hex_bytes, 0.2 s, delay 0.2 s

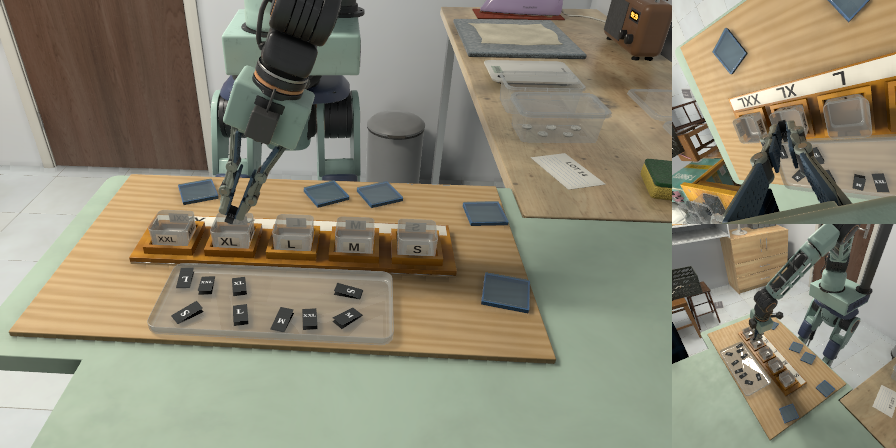R -140 402 648, -38 93 3, 92 38 -7, 11. Base. Camera 492, 0 56 83, 100 0 0

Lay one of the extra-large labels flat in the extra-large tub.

8007FC850800800800EE6800800800
